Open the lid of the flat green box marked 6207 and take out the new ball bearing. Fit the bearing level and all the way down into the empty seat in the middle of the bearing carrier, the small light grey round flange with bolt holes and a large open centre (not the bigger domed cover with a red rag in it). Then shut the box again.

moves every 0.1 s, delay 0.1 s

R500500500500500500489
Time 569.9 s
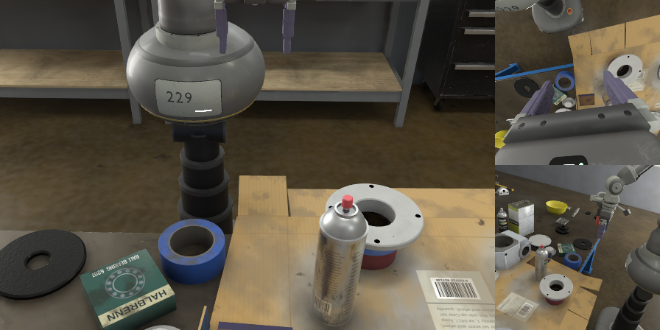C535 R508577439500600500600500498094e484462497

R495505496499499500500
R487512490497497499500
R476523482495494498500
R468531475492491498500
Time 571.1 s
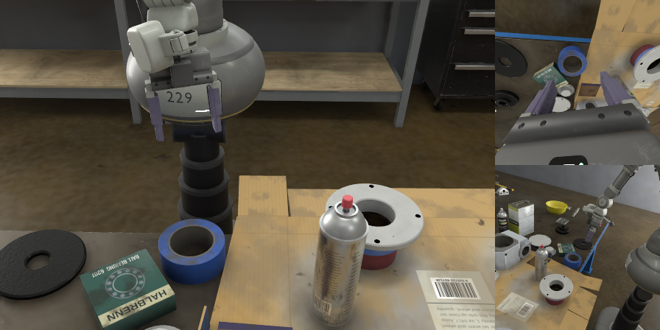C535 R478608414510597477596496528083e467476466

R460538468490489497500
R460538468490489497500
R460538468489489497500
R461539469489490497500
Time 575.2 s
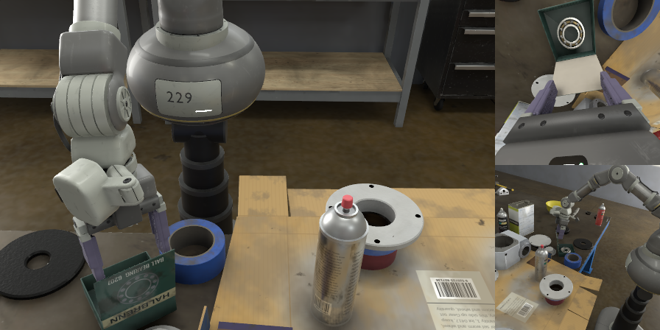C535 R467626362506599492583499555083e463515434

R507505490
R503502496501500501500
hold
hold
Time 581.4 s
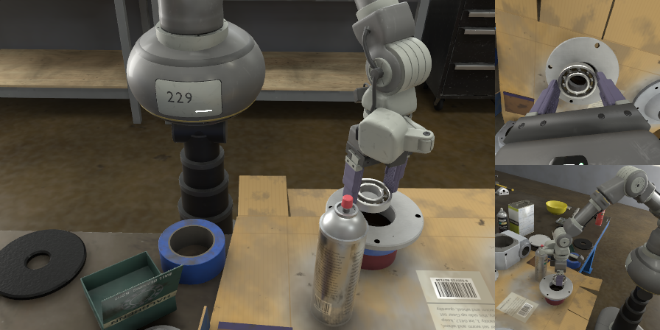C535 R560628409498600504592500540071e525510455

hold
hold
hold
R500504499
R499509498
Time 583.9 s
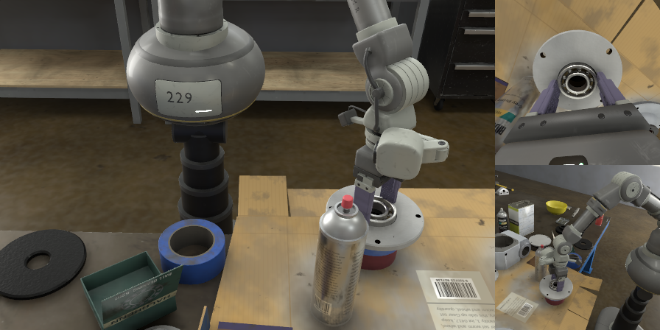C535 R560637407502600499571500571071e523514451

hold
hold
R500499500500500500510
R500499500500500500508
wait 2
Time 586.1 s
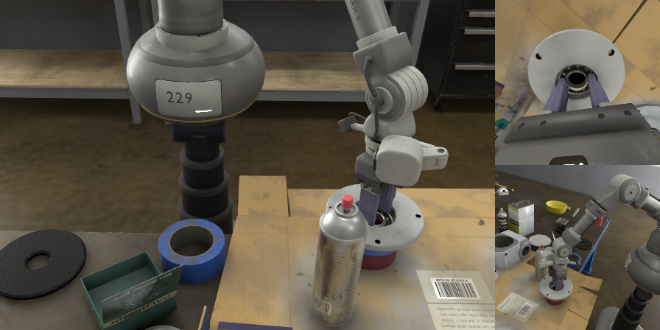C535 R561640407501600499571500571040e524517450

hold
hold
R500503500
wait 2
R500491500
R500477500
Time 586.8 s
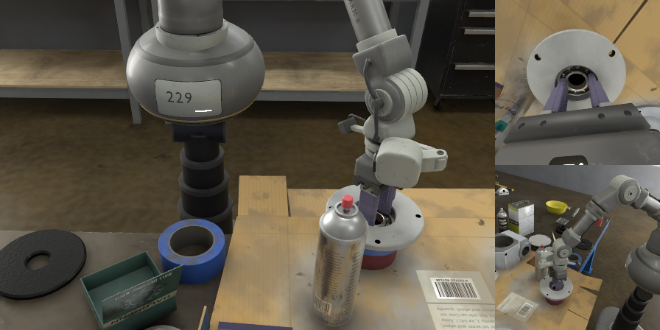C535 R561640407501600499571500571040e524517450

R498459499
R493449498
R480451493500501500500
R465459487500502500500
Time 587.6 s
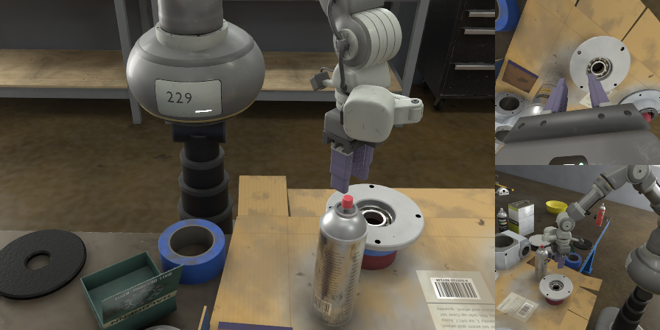C535 R541616399502600498573500568040e508498452

R445490470499504500500
R445495468499504500500
R447500465500504500500
R448503463499503499500
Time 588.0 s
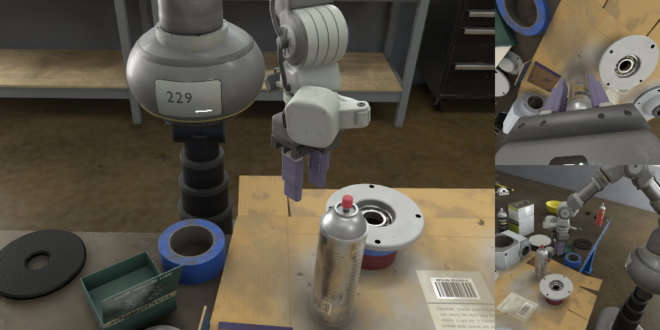C535 R522613388502600497576500564040e497498447

R449505462499503499500
R449506462499503499500
R450506462499504500500
R450507461499504500500
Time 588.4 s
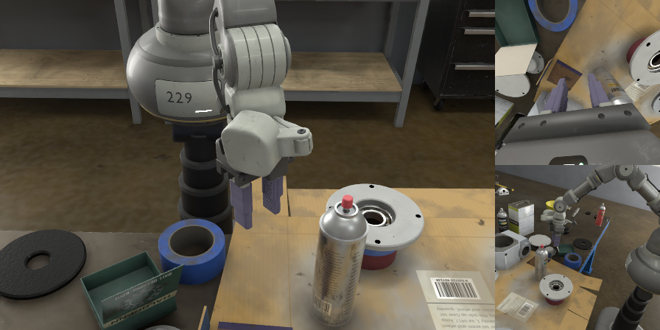C535 R505615374503600497579500562040e486504440

R450507461499504500500
R450507461499504500500
R450506462498504499500
R453506464
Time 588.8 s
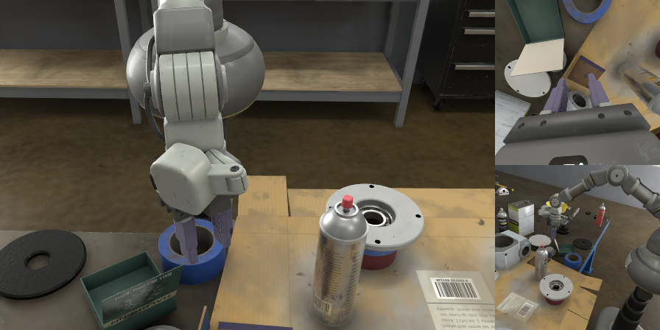C535 R488618360503600496582500558040e477514434

R460505470498503500500
R469504477499502500500
R483502486
R492500494
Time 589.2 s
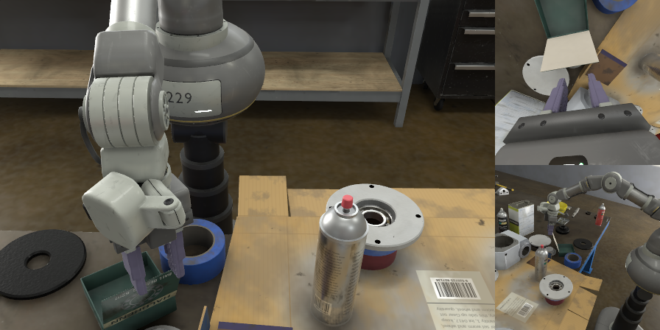C535 R476619351504600495583500555040e471524430

hold
hold
hold
hold
R500514500
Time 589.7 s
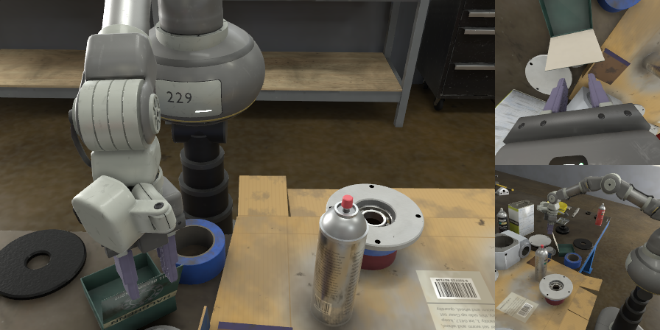C535 R475619350504600494583500555040e471524430

R498526503
R492528512
R484517523
R477504536501500501500
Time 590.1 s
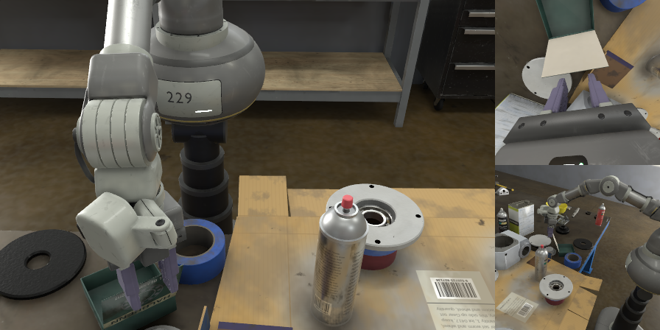C535 R474627352504600494583500555040e469525430

R472500543502500501500
R472504546503500502500
R471511545503500502500
R473521543503500502500
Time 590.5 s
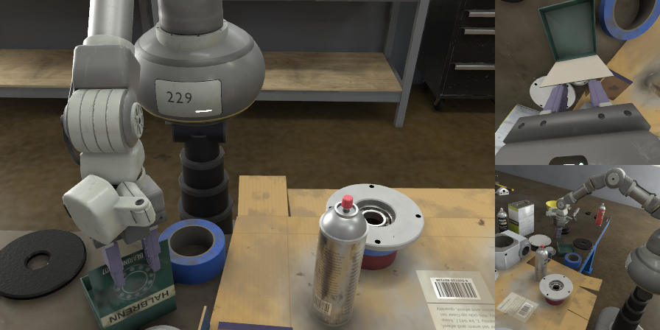C535 R465628366502600496583500555040e464514434

R475529538503500502500
R480538532503500501500
R484542525
R490539517
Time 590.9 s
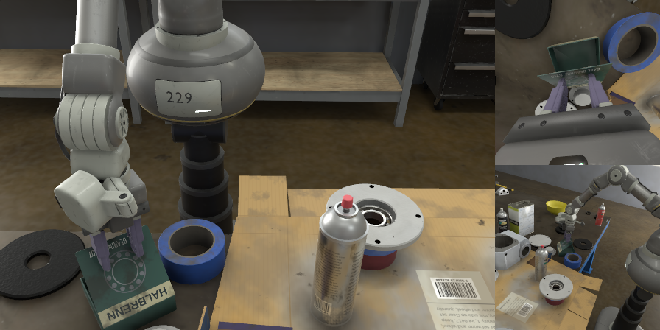C535 R456639379500600499583500555040e460516434

R494532510501500501500
R497523505
R499516502
R500509501
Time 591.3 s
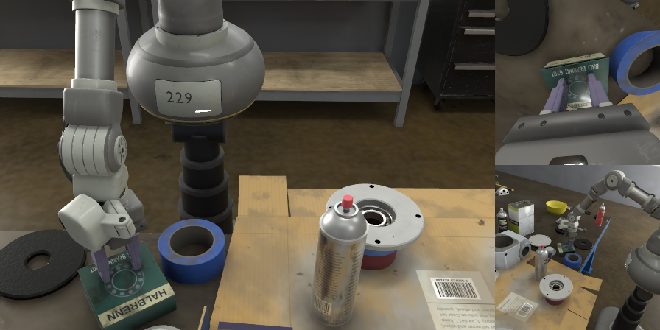C535 R454650383500600500583500555040e459523432

hold
hold
R499485501500500500503
R498470503500500500534
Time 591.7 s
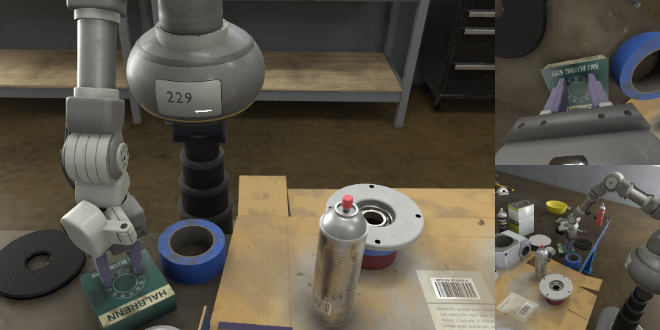C535 R454651383500600500583500555040e459523432

R493456511
R488453520500500500540
R486458523500500500540
R487466520500500500532
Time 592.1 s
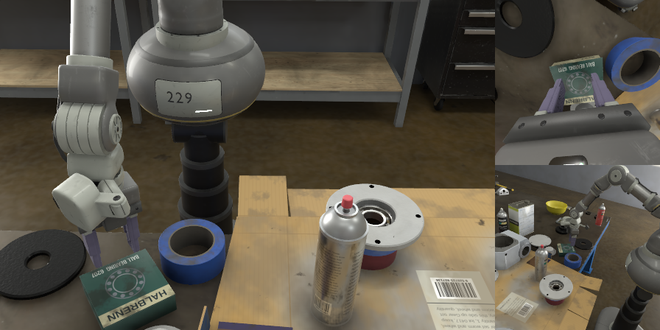C535 R451637387500600500583501555073e457508438

R492479513
hold
hold
hold
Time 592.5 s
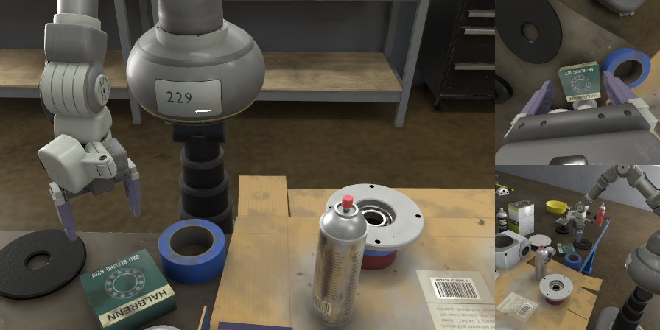C535 R448630391500600499583501555094e456503441

hold
hold
hold
hold
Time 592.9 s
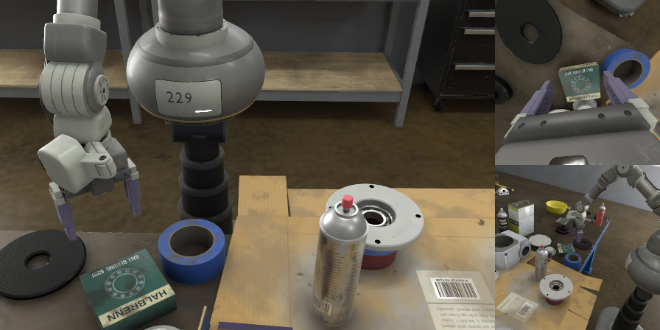C535 R448630391500600500583500555094e456503441

hold
hold
hold
hold
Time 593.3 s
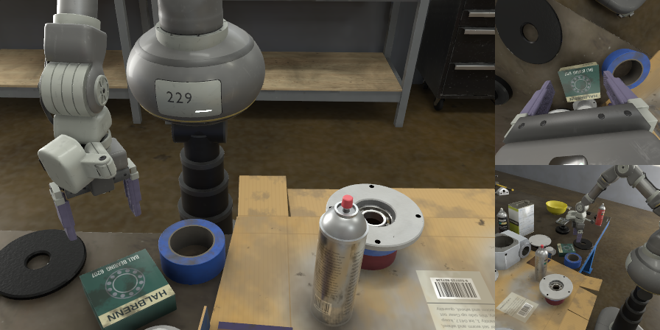C535 R448630391500600500583500555094e456503441

done
